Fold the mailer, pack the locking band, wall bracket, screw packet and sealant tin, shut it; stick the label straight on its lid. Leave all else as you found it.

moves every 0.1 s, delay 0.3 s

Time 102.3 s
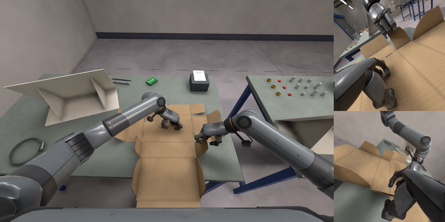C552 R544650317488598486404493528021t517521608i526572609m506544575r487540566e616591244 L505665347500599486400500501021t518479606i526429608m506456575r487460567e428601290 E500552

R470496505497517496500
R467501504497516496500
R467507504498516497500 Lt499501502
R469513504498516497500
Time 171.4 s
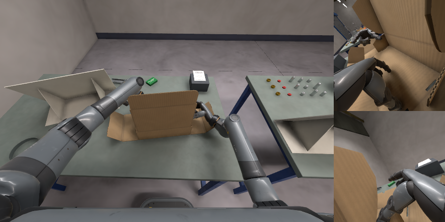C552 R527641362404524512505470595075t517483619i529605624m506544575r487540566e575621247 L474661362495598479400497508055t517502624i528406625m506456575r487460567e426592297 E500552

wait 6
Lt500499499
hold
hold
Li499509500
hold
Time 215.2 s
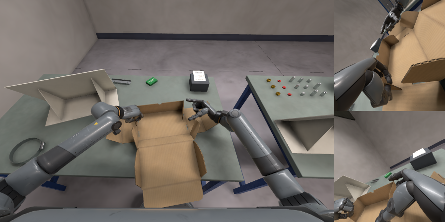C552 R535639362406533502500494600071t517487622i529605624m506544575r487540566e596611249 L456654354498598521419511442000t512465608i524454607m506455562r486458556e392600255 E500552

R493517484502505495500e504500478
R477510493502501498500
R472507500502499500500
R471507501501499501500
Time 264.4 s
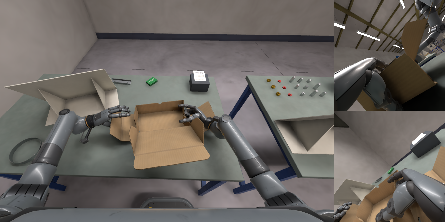C552 R520646359401510501502505600058t518495623i528596626m506544575r487540566e585617250 L441647348578558525445582483096t517510622i529394623m506393624r482393621e404610256 E500552

Lt501499500
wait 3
Rm500500501
hold
Ri500499500
Lt502499501
hold
hold
Lt501497501
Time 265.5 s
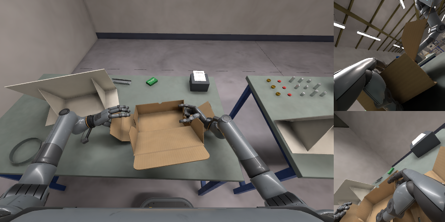C552 R520646359401510501502505600058t518495623i528594626m506544575r487540566e584617250 L441647348578558525445582483096t517510621i529394623m506393624r482393621e404610256 E500552

hold
Ri500499501m500500499
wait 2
Ri500499500 Lt501497501
Rt487500498
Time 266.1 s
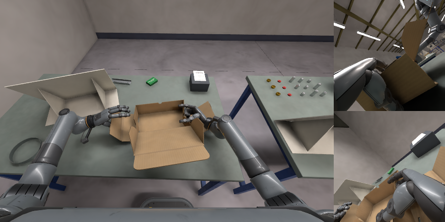C552 R520646359401510501502505600058t518495623i528595626m506544575r487540566e585617250 L441647348578558525445582483096t518511622i529394623m506393624r482393621e404610256 E500552

Ri500501499
hold
Ri500502499m500500501 Lt501497500
Ri500502500
hold
Lt500497501
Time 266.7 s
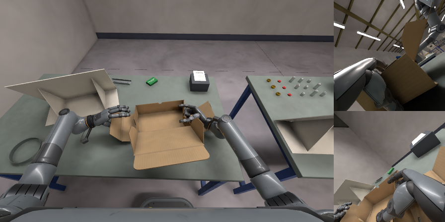C552 R520646359401510501502505600058t518495623i528595626m506544575r487540566e585617250 L441647348578558525445582483096t518511622i529394623m506393624r482393621e404610256 E500552

Ri500499500 Lt500498501
hold
hold
hold
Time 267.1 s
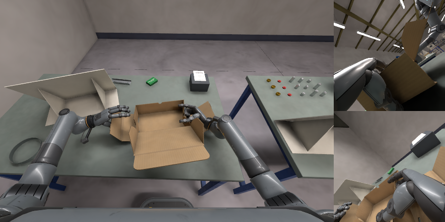C552 R520646359401510501502505600058t518495623i528596626m506544575r487540566e584617250 L441647348578558525445582483096t517510622i529394623m506393624r482393621e404610256 E500552

Rm500500499
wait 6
Ri500499500
Rm500500501
hold
hold
hold
hold
L506494503499501502500
Ri500499501 L511488503498502505500
L514484504497503508500t501498500
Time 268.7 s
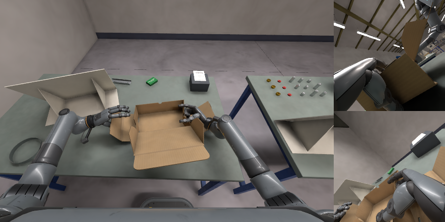C552 R520646359401510501502505600057t518495623i528594626m506544575r487540566e585617250 L441646348578558524445581483096t517510622i529394623m506393624r482393621e404610256 E500552

Rm500500499 L517482505497504508500
L521480505498506507500
Ri500499500 L525479506499507506500t501497501
Ri500501499 L527480506499506504500
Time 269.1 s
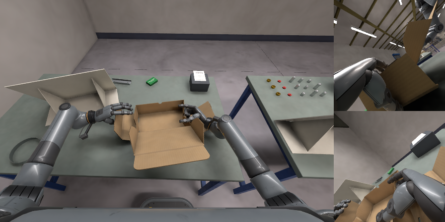C552 R520646359401510501502505600058t518495623i528594626m506544575r487540566e584617250 L446640349572566519436575483096t517510622i529394623m506393624r482393621e401607255 E500552

L528481506500505501500
Ri500502499 L529484506t500497501
Ri500502500m500500501 L531487507500501500500e503500507
L532492506e504501508
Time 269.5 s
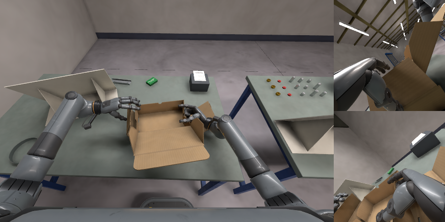C552 R520646359401510501502505600058t518495623i528594626m506544574r487540566e584617250 L457631350569571512430570488096t518510622i529394623m506393624r482393621e400605259 E500552

L532497507e508503508
L530505506
L525511505t499498500
L515510504
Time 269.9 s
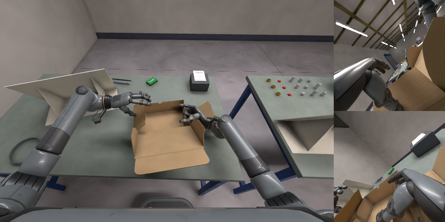C552 R520646359401510501502505600059t518495623i528596626m506544575r487540566e585617250 L470627353569571511430570489096t518509622i529394623m506393624r482393621e402606263 E500552

hold
hold
Ri500501500m500500499
hold
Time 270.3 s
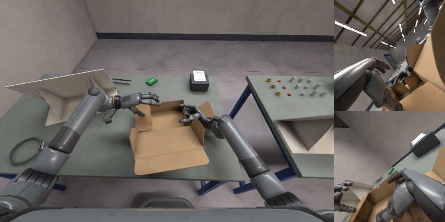C552 R520646359401510501502505600058t518495623i528596626m506544575r487540566e584617250 L477629354569571511430570489096t517507622i529394623m506393624r482393621e405607264 E500552

Lt500501500
hold
Lt501501500
Ri500501499
hold
Ri500502499
hold
Ri500501500m500500501
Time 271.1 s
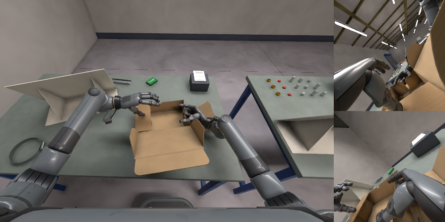C552 R520646359401510501502505600059t518495623i528596626m506544575r487540566e584617250 L477629354570571511430570489096t517506623i529394623m506393624r482393621e405607264 E500552

hold
Ri500499500
hold
Ri500499500
hold
Ri500499501 Lt501501500
Rm500500499
Ri500498501
hold
Ri500499500
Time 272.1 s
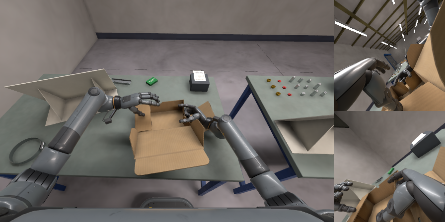C552 R520646359401510501502505600059t518495623i528596626m506544575r487540566e584617250 L477629354570571511430570489096t518506623i529394623m506393624r482393621e405607264 E500552

hold
Ri500501499
Rm500500501
hold
Ri500502500
Ri500501500
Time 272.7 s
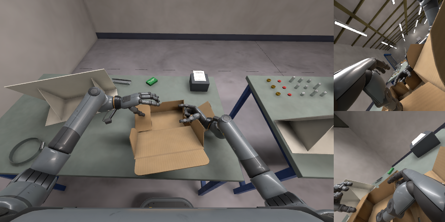C552 R520646359401510501502505600058t518495623i528595626m506544575r487540566e584617250 L477629354570571511430570489096t518506623i529394623m506393624r482393621e405607264 E500552

hold
hold
hold
hold
Ri500499500
Rm500500499
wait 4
Ri500499500
Ri500499501
hold
hold
Rm500500501
Ri500499500
Ri500500499
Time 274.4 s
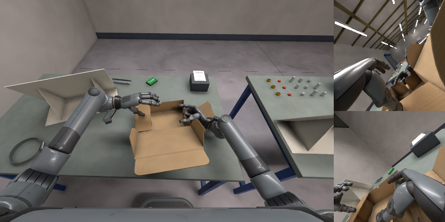C552 R520646359401510501502505600058t518495623i528595626m506544574r487540566e584617250 L477629353570571511430570489096t518506623i529394623m506393624r482393621e405607264 E500552

Ri500501499
Ri500502499
Ri500503500
Ri500502500m500500499
hold
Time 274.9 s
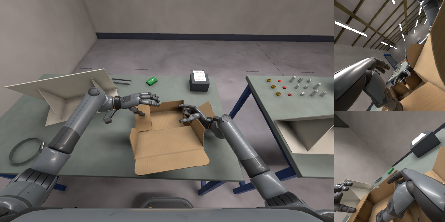C552 R520646359401510501502505600058t518495623i528595626m506544575r487540566e584617250 L477629354570571511430570489096t518506623i529394623m506393624r482393621e405607264 E500552

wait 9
Rm500499500
hold
hold
hold
hold
Rm500500501
Rm500501501
hold
Rm500501500
Ri500499500
hold
hold
hold
hold
Rm500500499
L500500502t500497502i500505501m500502500r500502500
L491486502t499488501i499512501m500508500r501507500
L478468501t499486500i498516501m500513500r501512500
L464465498500500499500t499491499i499514500m500513500r501511500
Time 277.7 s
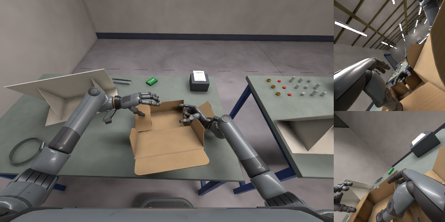C552 R520646359401510501502505600058t518495623i528595626m506544575r487540566e584617250 L477629353570571511430570489096t518506623i529394623m506393624r482393621e405607264 E500552

L455474495500500498500t500500499i499506500m500512500r501511500e480488489
Rm500499501 L450483495500497498500t500499500i500504500m500505500r501510500e480489483
Ri500499500 L448490494500493498500m500505500r500504500
L447497493500488497500t500494500i500503500m500499500r500503500
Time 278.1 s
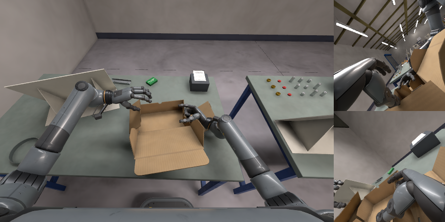C552 R520646359401510501502505600058t518495623i528595626m506544574r487540566e584617250 L465617352570570512430571489068t517494624i527412624m506407624r483405621e398603261 E500552

L447503493500484497500t500499500i500501500m500501500r500501500
L451514494500485498500m500502500r500502500
L457526495500489499500e498501478
Rm500501499 L466537496499493500500
